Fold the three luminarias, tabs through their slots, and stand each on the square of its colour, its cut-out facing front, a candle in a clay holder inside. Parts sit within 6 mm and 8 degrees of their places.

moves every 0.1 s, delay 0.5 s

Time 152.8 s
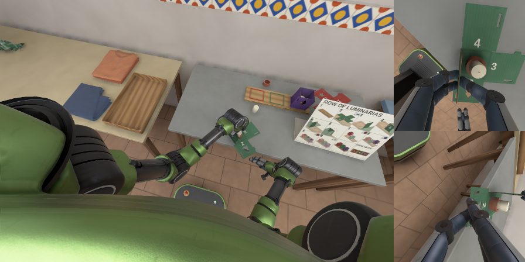C563 R588720305453571553453429553000t500521640i512522658m488516655e549650223 L557697346500600500589500546000t500506642i512493645m488493645e476644282

Rt500511492i500498498
Ri500497499
Rt500510493i500496500m500499500
R498500503t500510493i500496500m500499499
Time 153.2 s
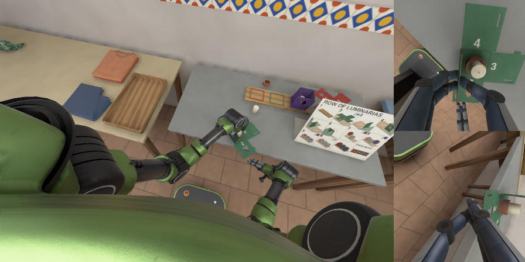C563 R588726304453571553453429553000t500522640i512522658m488517656e549650223 L557697346500600500589500546000t500506642i512493645m488493645e475644282

R494500511i500496500 L499503499
R491498519t500510493i500496500m500499498
R488496523m500498498
R489489521i500496501m500497498
R492479513i500494501m500497499
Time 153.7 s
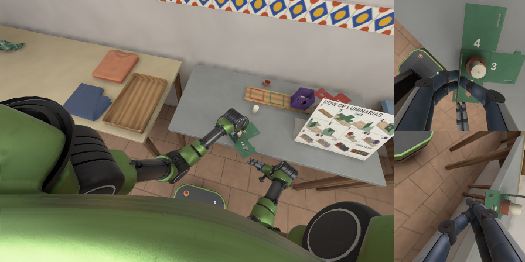C563 R588726305453571553453429553000t500524640i512521656m488522658e549650223 L557697346500600500589500546000t500506642i512493645m488493645e475644282

R494469508i500495500m500498500
R493464507500499500500t500510492i500495499m500498501
R492463509m500498501
R491464513t500509491m500498501
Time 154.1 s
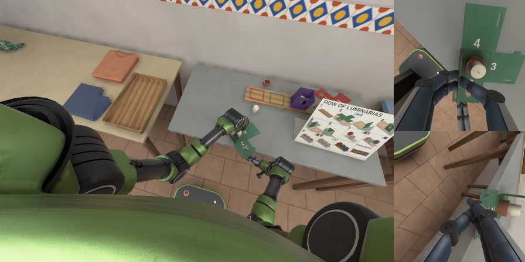C563 R585726311454571553453430553000t500525640i512523657m488519655e551650225 L558697346500600500589500546000t500506642i512493645m488493645e476644282

R490467516i500495499
R489469520t500510492m500497499
R489474521i500496499
R489479520i500496499 Li500519490
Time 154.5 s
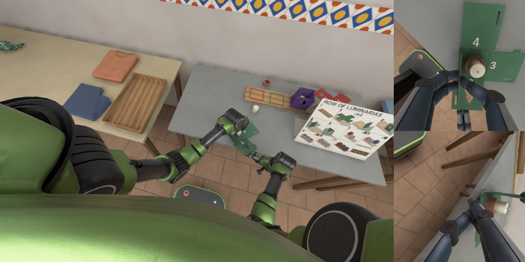C563 R583716314454571553453430553000t500524640i512524658m488519656e551650224 L557697347500600501589500547000t500506642i512493645m488493645e476644283

R491486515m500498499
R494492509t500510493i500494499m500497499
Ri500495500m500497498
Ri500494500
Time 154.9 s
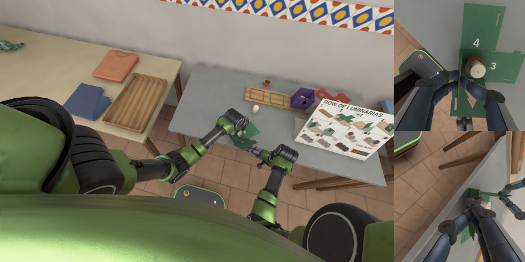C563 R580705319454571553452430553000t500524640i512523657m488519656e552650225 L557697346500600501589500546000t500506642i512493645m488493645e476644282

R500499499i500495500m500497499
Rt500509492m500497500
Ri500495500
Ri500495499m500497501
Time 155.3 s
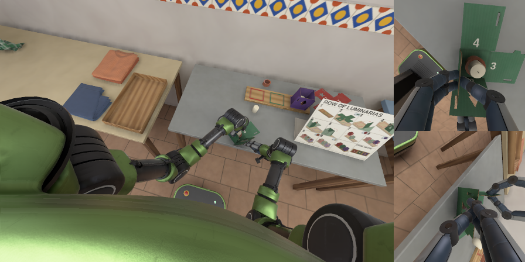C563 R577701324453571552452430553000t500525640i512523657m488519655e554650228 L557697346500600500589500546000t500506642i512493645m488493645e476644282

R499499500t500509491 L498503497
R496498506
R492496512i500495498
R490495515
R490495515t500510492i500494498
R491497513i500495499m500497499
R492497512
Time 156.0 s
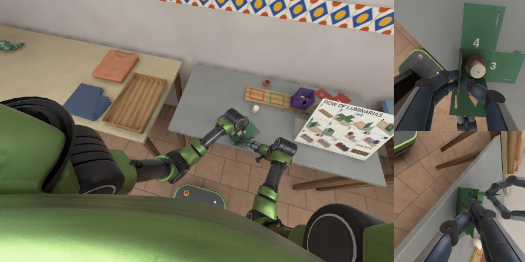C563 R577700324453571553453430553000t500525639i512523657m488520656e554650228 L557697346500600501589500546000t500506642i512493645m488493645e475644282

R493497511t500510493i500496500m500498498
R493497511m500497498
R495498507i500495500
R498498503i500495500m500498500
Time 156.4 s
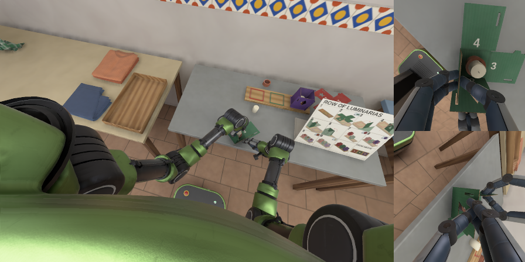C563 R575699329453571553452430553000t500525639i512522656m488519656e556650231 L557697346500600501589500546000t500506642i512493645m488493645e475644282

R504498497t500510492i500496501m500498501
R511496492
R520494485t500510491i500494501m500498501
R525493480i500495500
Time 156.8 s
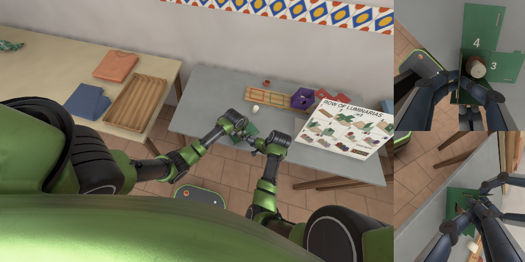C563 R572698333453571552452430553000t500525639i512522656m488517654e557650234 L557697346500600501589500546000t500506642i512493645m488493645e475644282

R524494480m500497500
R520495483i500496499
R512497489
Rt500510492i500495499m500497499
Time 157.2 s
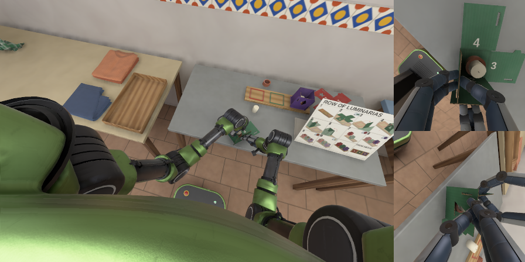C563 R574698332453571553452430553000t500525639i512525657m488519655e557650233 L557697346500600500589500547000t500506642i512493645m488493645e475644282

R501499498t500510492i500495499
Ri500495498m500497498
Ri500495498
Rt500510493i500494498
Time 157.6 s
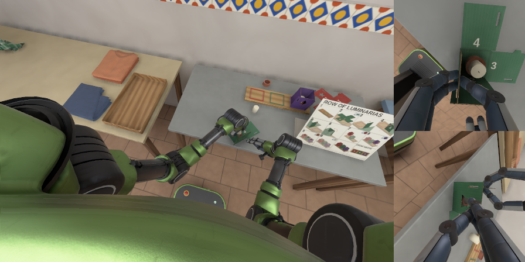C563 R582696326453571553453429553000t500525639i512525657m488519656e556650232 L557697346500600501589500547000t500506642i512493645m488493645e475644282

R498499497500499500500m500497499
R496497491500496500500m500497499
R494496484500491500500
R493494477500487500500t500508493i500494500m500496500 L499501498500502500500
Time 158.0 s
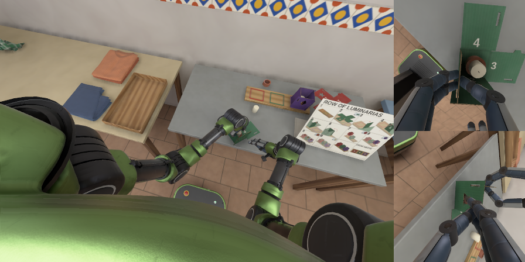C563 R583696325453571553453430553000t500525639i512523656m488519655e556650231 L557697346500600500589500547000t500506642i512493645m488493645e475644282

R500496478500484500500t500508492 L499500499500505500500
R514500485500484500500m500496501 L499500500500509500500
R531505497500485500500t500509492m500496500 L499500502500513500500
R545510507500487500500i500495499 L499500504500517500500
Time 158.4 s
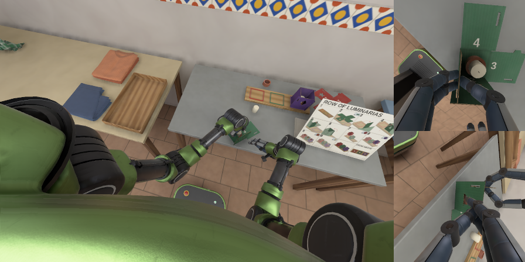C563 R582695324452571551451430552000t500527639i512523656m488520654e555650230 L557697346500600500589500547000t500506642i512493645m488493645e475644282

R554513514500488500500m500497499 L500500505500520500500
R557514517500489500500t500510493i500495499 L499500505499521500500
R557514516500490499500i500495499m500497499 L499500505500522500500
R554515516500490499500m500497499 L499500505500522500500
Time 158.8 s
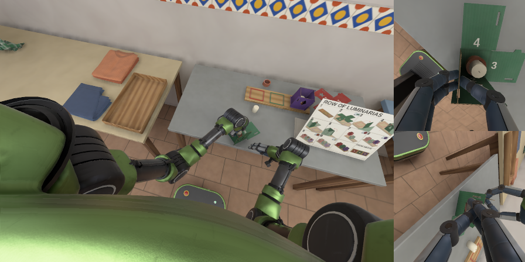C563 R584694318444571542443429542000t500526639i512523656m488520655e557650232 L557697346500600500591500541000t500506643i512493645m488493645e476643283

R546519514500492499500t500509493m500496498 L499500505500522500500
R533524512500494499500i500494500 L499500504499522500500
R520530509500496499500 L499500505499522499500
R509535508i500494500 L499500505500522499500
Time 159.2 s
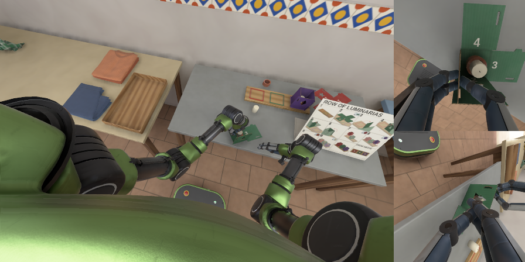C563 R599698321438570535439429534000t500526639i512523656m488519655e566649242 L557697348500600500598500522000t500506643i512493645m488494645e476643285

R503535507i500492499m500497500 L499500505500521499500
R500530505t500508492i500493499 L499500504500520500500
R499521503i500494499m500496501 L499500503500516500500
Ri500493498m500496501 L499500503500512500500
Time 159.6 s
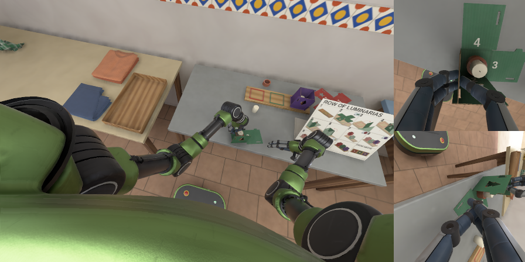C563 R616706326434570528435429527000t500527639i512524656m488519654e581642256 L557697349499600500600501493000t500506643i512493645m488494645e478640290

Rt500509492i500493498 L499501502500508500500
Ri500495498m500497499 L498503501t500481489i500520489
Ri500495499 L497504500499502499500
Rt500510493 L495504501498501497500
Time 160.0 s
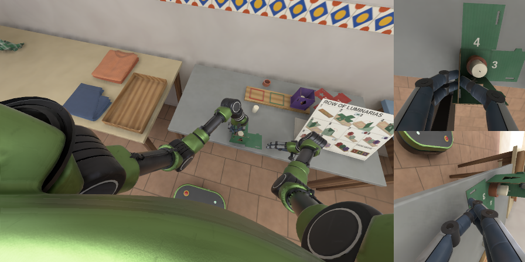C563 R618718328434570526435429526000t500526639i512524656m488519654e585640260 L557697351500600500595500469000t500506643i512493645m488494645e481638294

R499500500i500495500 L494504501498500495500
Rt500509493m500497499 L492504502498500494500
Ri500494500 L492504502497500493500
Rt500508493i500494500 L491504503497500493500
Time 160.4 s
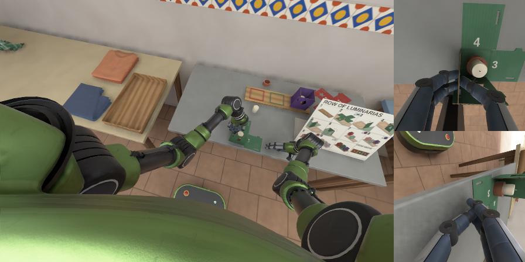C563 R618720329434571527435429526000t500526639i512522655m488520655e585640260 L557697352500600500592500461000t500506643i512493645m488494645e482637295

Rm500496499 L492504502497500493500
Rt500509494i500494499 L492504502497500494500
Rt500509493 L493504501498500495500
Ri500493498
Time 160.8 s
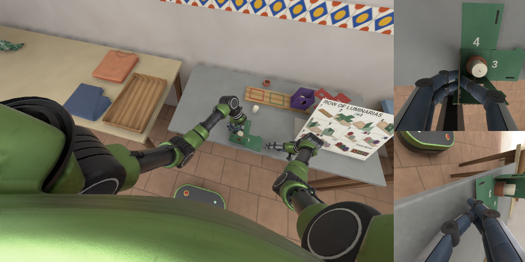C563 R618720329434571527435429526000t500527639i512524656m488520654e585639261 L556697353506600498592494460000t500506643i512493644m488494645e479638296

Rt500508492i500494499m500496500
Ri500494499
Rt500508493i500494499
Ri500494498m500496499
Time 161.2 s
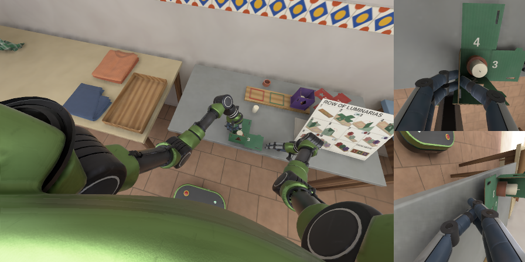C563 R618720329435571527434429526000t500526639i512524656m488519654e586639261 L554698354513599495591486460000t500506643i512493644m488494645e477638296

hold
hold
Rt500509494i500494500
R498499500m500496499
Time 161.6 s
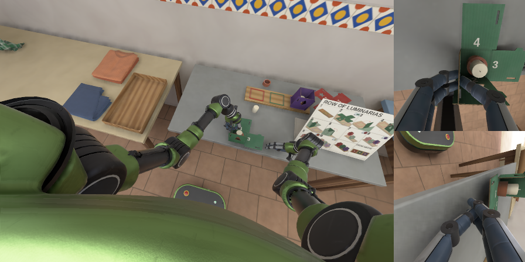C563 R618720329434571527435429526000t500526638i512523655m488520654e586639260 L554698354515599495590484460000t500506643i512493644m488494645e476639296

Rt500508494i500494500
Ri500494500m500496498
R499499500t500508494
Rm500496499
Rt500508493
R498499500t500507493m500496500
R492499504500499500500i500493499m500496501
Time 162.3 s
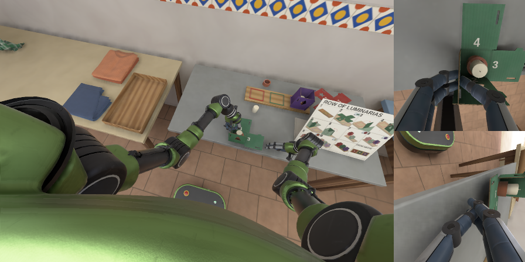C563 R618720329434571527435429526000t500527639i512524656m488520654e585640260 L554698354515599494590484460000t500506643i512493644m488494645e476639296

R485500509500498500500t500507493
R477499513500497500500t500508492i500494498m500496501
R474497515500497500500m500496500
R476487513t500509493i500495498
R481477509i500495499
R482470507t500509493i500495500m500497499 L501503498500499502500
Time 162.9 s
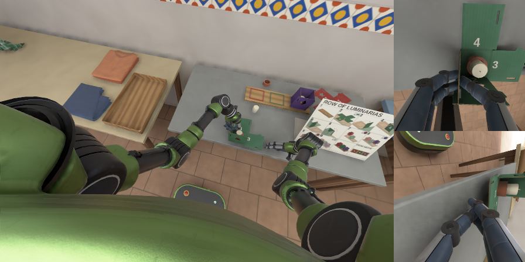C563 R617720329434571527434429526000t500527638i512525656m488520654e585640261 L554698354515599494590484460000t500506643i512493644m488494645e476639296

R480468507i500493500 L503503497501499504500
R477470508t500508493i500491500m500497498 L505503496502500506500m500516492
R475472508t500508494i500493500 L506503496502500507500
R473476509i500495500m500497499 L507503496503500507500
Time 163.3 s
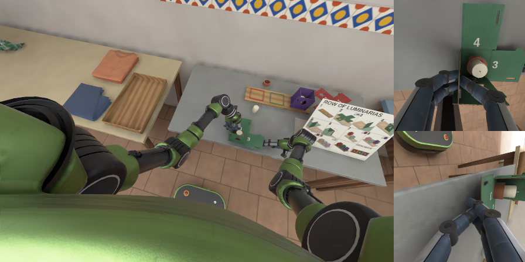C563 R609718334434571524434429524000t500526639i512522655m488520655e581641261 L554698354515599495590484460000t500506643i512493644m488494645e476639296

R472479509t500509493i500495499m500497500 L507502496503500507500
R474484508 L507502496503500507500
R478489507500499500500i500493498 L506502496502500506500
R482493506t500508492i500495499m500496500 L504502497
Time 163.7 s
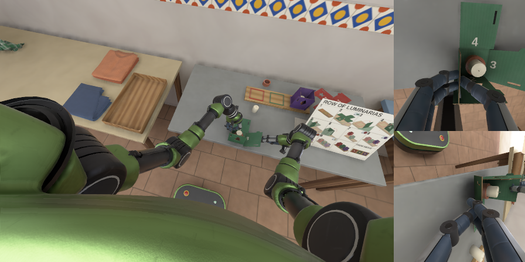C563 R603707337434571524433429524000t500526639i512523656m488519654e576643259 L555697354511599496591488460000t500506643i512493644m488494645e479638296

R484496505i500495499
R485497504t500508493i500495499m500496500 L501502498500500501500
R487497504i500495498 L500502498
R491498502m500497499
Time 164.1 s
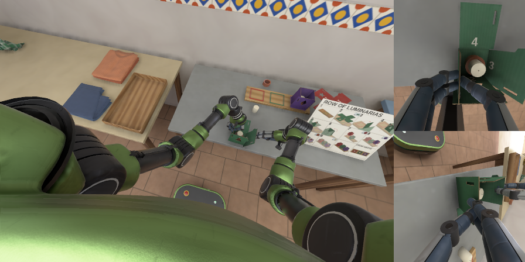C563 R594701340434571524433429524000t500526639i512523656m488520654e573644258 L557697353503600499592497460000t500506643i512493644m488494645e482636296

Ri500495499
R504497498t500509494 L500501498
R512495495i500495500m500497499 L500500498
R522492492i500495500
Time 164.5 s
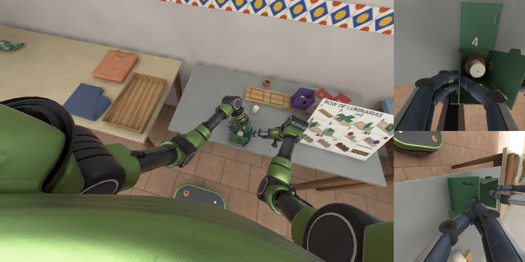C563 R589699342434571524433430524000t500526638i512522655m488519655e571644257 L558697352500600500592500460000t500506643i512493644m488494645e483636296

R527491489i500494500m500496498
R525491490t500507494i500494500
R520492491i500494501
R512495495i500494500 L499500499
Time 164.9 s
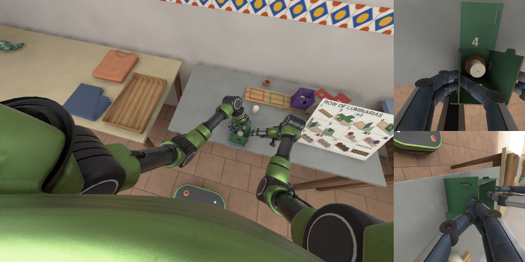C563 R588699342434571524433430524000t500526638i512523655m488520654e571645257 L558697352500600500592500460000t500506643i512493644m488494645e483636296

Rm500496500
R501499499t500508493i500494499
Rm500497501
Rt500508492i500493498
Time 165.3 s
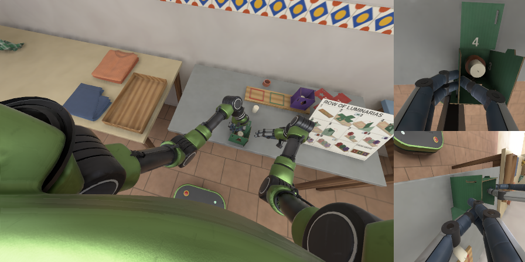C563 R597696339434571524433429524000t500527638i512524656m488520653e574644258 L558697352500600500592500460000t500506643i512493644m488494645e483636296

Rt500508493i500494498
Ri500494498 Lt500490495i500511495m500509496
Lt500501500i500501500m500501500
Lt500501500i500499500m500499500
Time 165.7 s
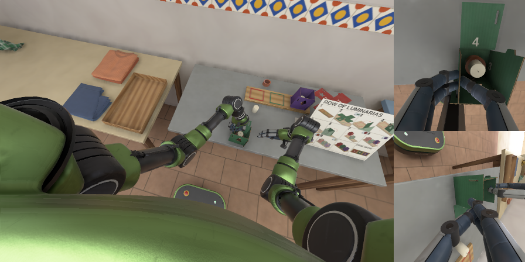C563 R599695338434571524433429524000t500527639i512524656m488520654e575644258 L558697352500600500592500460000t500506643i512493644m488494645e483636296

Ri500495500m500496499 Lt500502500i500497500m500497500
Rt500508494 Lt500503500i500496500m500496500
Lt500509501i500491501m500492500
Rm500497499 L499499499t500517501i500482501m500482501
Rt500508494m500497498 Lt500522502i500475501m500476501
Lt500526502i500471501m500471501
Rm500497499 Lt500529501i500475502m500476502
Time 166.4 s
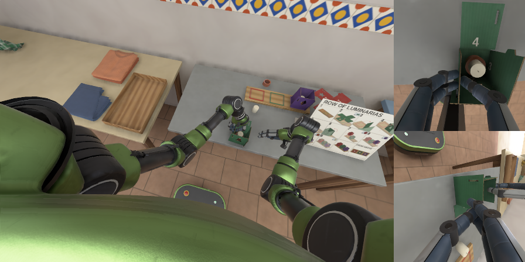C563 R599696338434571524433429524000t500526638i512523656m488519655e575644258 L558697352500600500592500460002t500509643i512490645m488491645e483636296

Ri500494499m500497500 Lt500530500i500472500m500471500
Rt500507493 Lt500531500i500471500m500473500
Ri500494498m500496501 Lt500526500m500477500
Lt500516499m500487500
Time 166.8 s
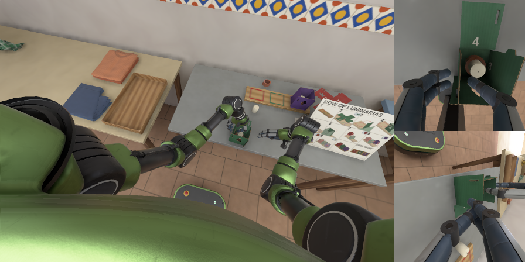C563 R599696338434571524433429524000t500527638i512524656m488519653e575644258 L558697352500600500592500460047t500531645i512467646m488469646e483636296

Rt500508493 Li500493499m500493500
Ri500495499m500496500 Lm500494499
R504500500500501500500m500496499 L499496499502499499500
R511503502500503500500i500495500 L500491498505498498500
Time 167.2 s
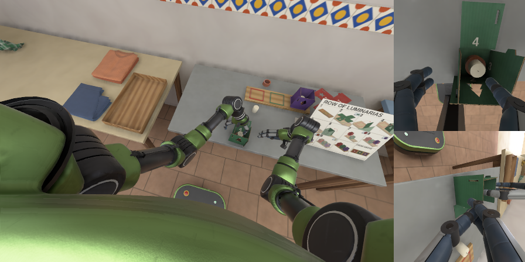C563 R599696338434571524433429524000t500527638i512523655m488520654e575644258 L558697352500600500592500460117t500568646i512433647m488436648e483636296

R523506505500505500500t500508494 L502483497509497496500
R535510508500507500500 L503475496513497495500t500499500i500501500m500501500
R543512510500509500500i500495500m500497499 L507475495516497493500t500494500i500505500m500505500
R546513511500509499500i500495501 L512481493519498493500i500505500
R541512509500508499500t500508494m500497498 L517489492520498492500t500495500i500505500m500504500
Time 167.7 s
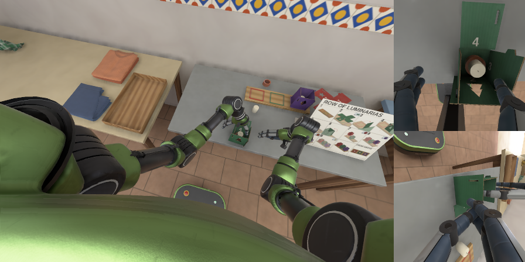C563 R600696338434571524433429524000t500526638i512522655m488520655e575643258 L558697352500600501592500461126t500575645i512426646m488426647e482637295

R532509507500507499500 L520494492520499492500i500502500
R520506504i500493499m500497499 L517501494517500493500t500495501i500503501m500503501
R509502502i500494499m500497500 L512507495513500495500t500499500i500502500m500503500
Ri500494498m500497501 L506516497t500495501i500504501m500503501
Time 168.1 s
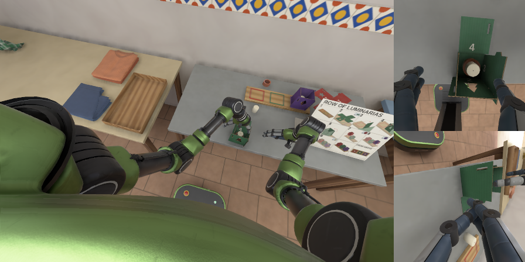C563 R612699341435570530436429530000t500526638i512524656m488520654e583639264 L560690351506599516593500464125t500572646i512429647m488429647e478641287

R500499500i500494498 L503523498t500500499i500501499m500502499
Rm500496501 L500526499501500499500t500492499i500509499m500509499
Ri500494499m500496500 L499525499t500490499i500510499m500510499
L499518499t500488500i500511500m500511500
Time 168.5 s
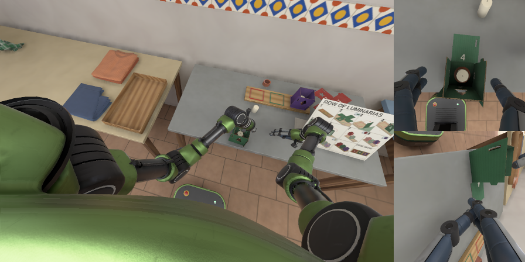C563 R622703344438570534438429534000t500527639i512525657m488519653e589635268 L567688349514592537594500465117t500567646i512433647m488432647e474644280

Rm500496499 L499510499t500498500i500502500m500501500
Ri500494500 Lt500494501i500505501m500504501
Rt500508494m500496498 Lt500489500i500509500m500509500
Ri500494500 Lt500484500i500513500m500513500
